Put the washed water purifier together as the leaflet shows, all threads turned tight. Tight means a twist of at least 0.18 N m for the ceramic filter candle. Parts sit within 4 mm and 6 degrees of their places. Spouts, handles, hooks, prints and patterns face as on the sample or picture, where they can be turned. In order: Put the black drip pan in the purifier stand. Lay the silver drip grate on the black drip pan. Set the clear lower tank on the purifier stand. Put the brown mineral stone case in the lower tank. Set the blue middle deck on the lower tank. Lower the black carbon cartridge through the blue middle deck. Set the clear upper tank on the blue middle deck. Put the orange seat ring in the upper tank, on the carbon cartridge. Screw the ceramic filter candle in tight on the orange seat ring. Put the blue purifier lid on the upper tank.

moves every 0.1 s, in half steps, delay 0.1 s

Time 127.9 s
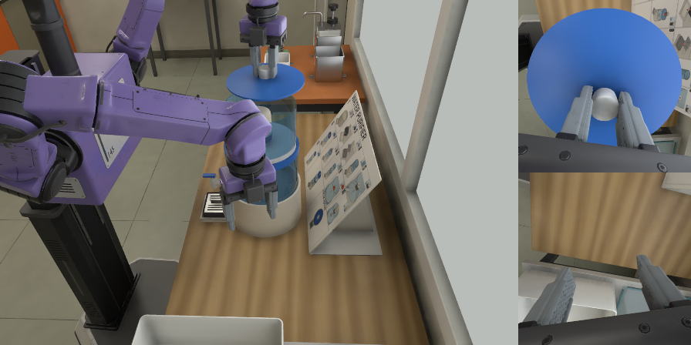C539 R489643388500600500595500532075e412560368 L497605465500600501595500468030e434555521

hold
hold
hold
L498500501
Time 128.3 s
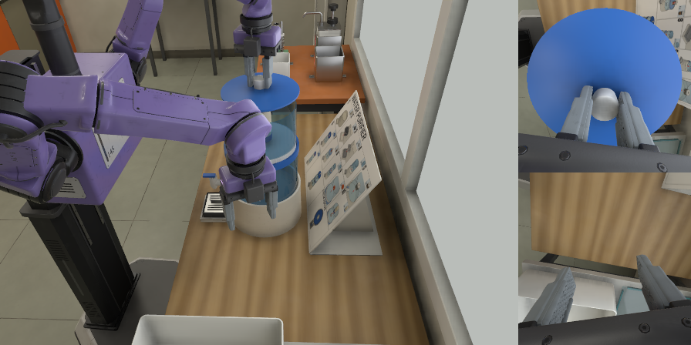C539 R489643388500600500595500532075e412560368 L495607463500600500595500468030e434555521

hold
hold
L498512501
L497524499
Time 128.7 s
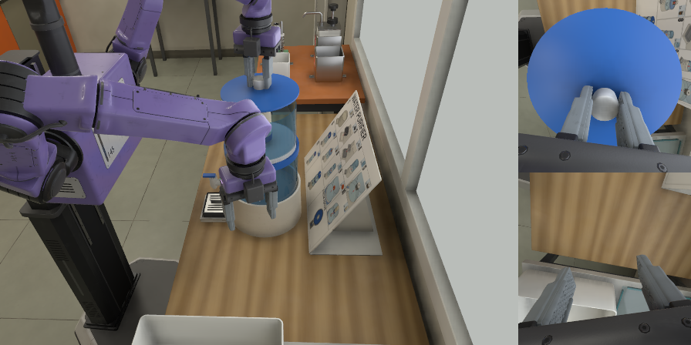C539 R489643388500600500595500532075e412560368 L495607463500600500595500468030e434555521

L496534498
L496536498
L497534499
L500528500
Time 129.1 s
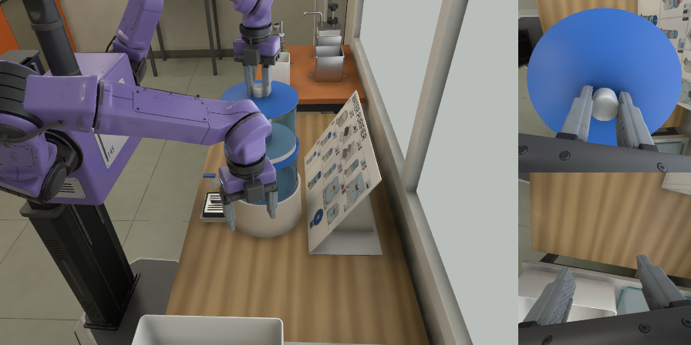C539 R489643388500600500595500532075e411560368 L494613463500600500595500468030e434555522

hold
L500508500
hold
hold
hold
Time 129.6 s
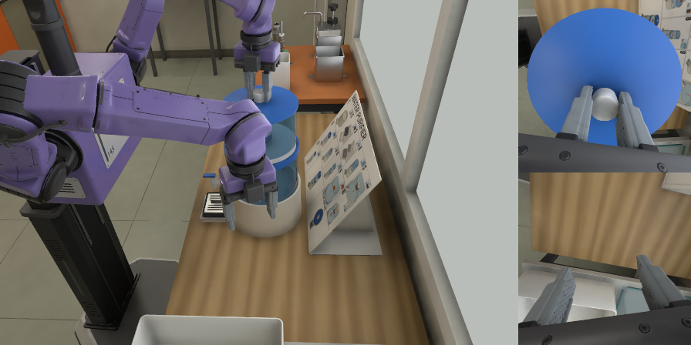C539 R489643388500600500595500532075e412560368 L494616463500600500595500468030e435556522

L500500500500500500530
hold
hold
hold
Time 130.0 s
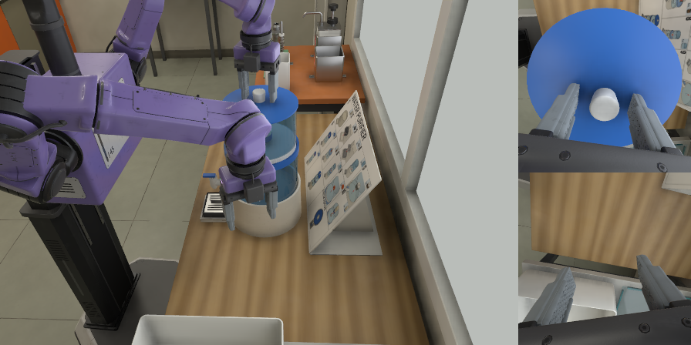C539 R489643388500600500595500532075e412560368 L494616463500600500595500468060e435556522

L498496501
L498474501
L497452507
L493442536
L486450574e473486561
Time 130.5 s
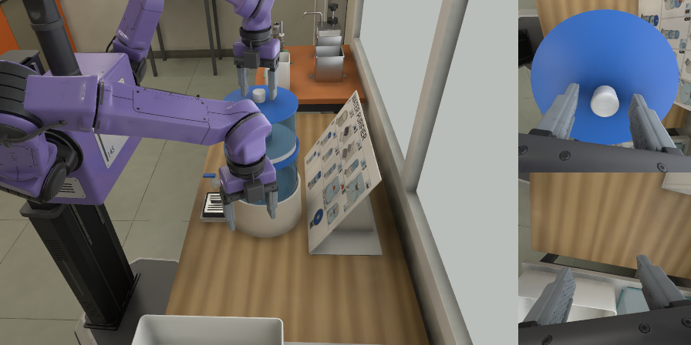C539 R489643388500600500595500532075e412560368 L494613463500600500595500468060e434555522

L480468611e465488592
L474484632e466500616
L473494637e475518634
L473500633e486538643
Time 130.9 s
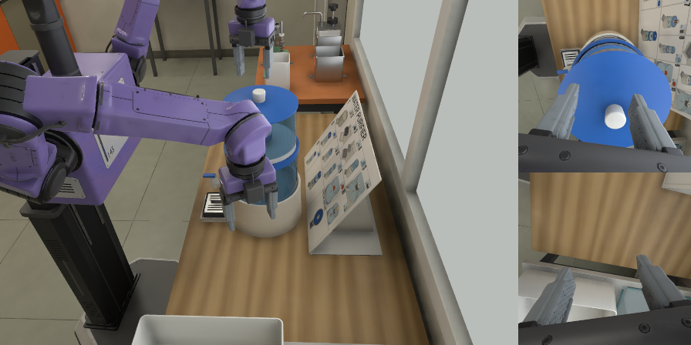C539 R488643388500600500595500532075e412561368 L491606481500600500595500468060e428554540

L477500614e494546626
L483502590e496544596
L490502554e499530556
L496502527
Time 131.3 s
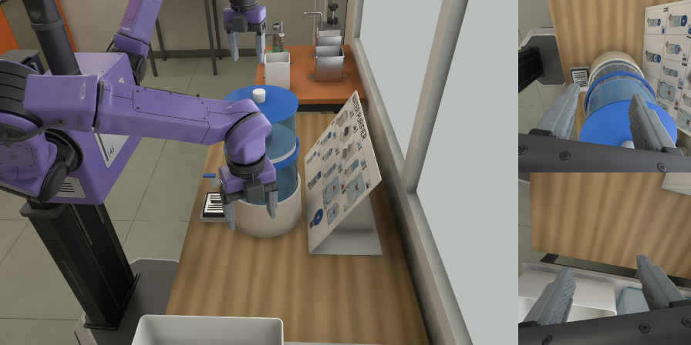C539 R489642388500600500595500532075e412560368 L487606498500600499595499468060e427560556

hold
L500500500
hold
hold
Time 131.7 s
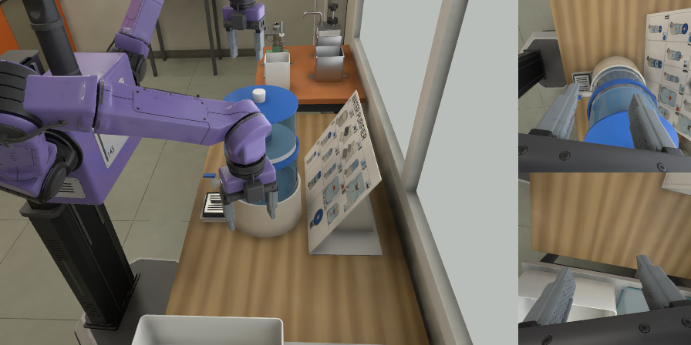C539 R489643388500600500595500532075e412560368 L487606501500600500595500468060e427562559

hold
hold
L497498499
hold
hold
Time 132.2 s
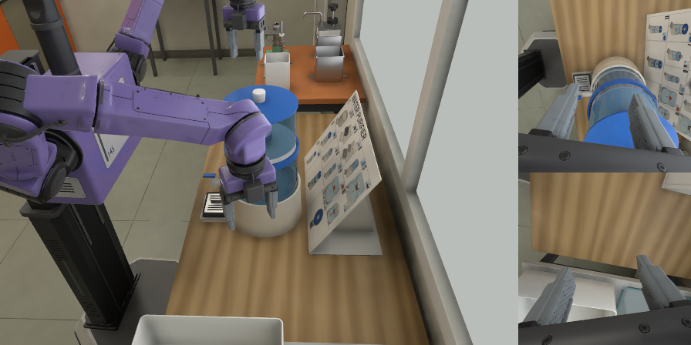C539 R489643388500600500595500532075e412560368 L487606501500600500595500468060e427562559

hold
hold
hold
hold
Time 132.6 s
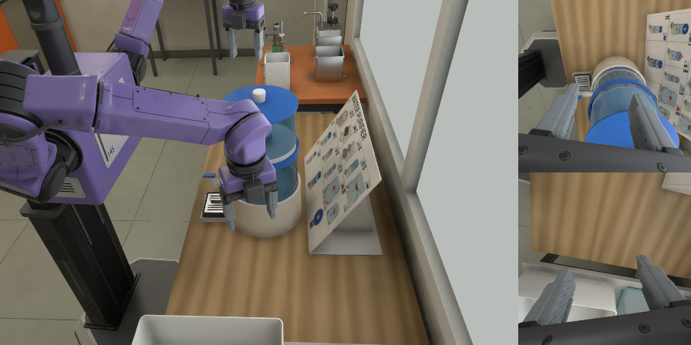C539 R489643388500600500595500532075e412560368 L486606501500600500595500468060e427561559

hold
hold
hold
hold
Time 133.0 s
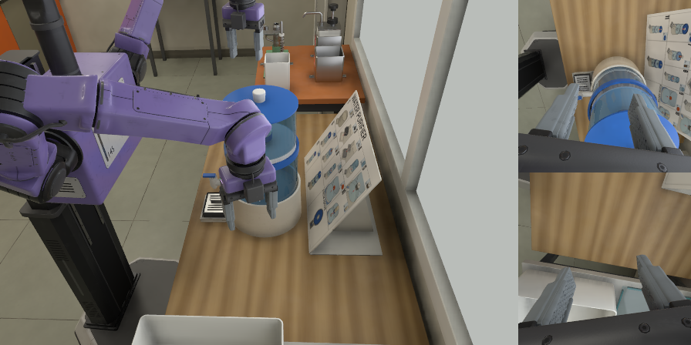C539 R489643388500600500595500532075e412560368 L486606501500600500595500468060e427561559

done
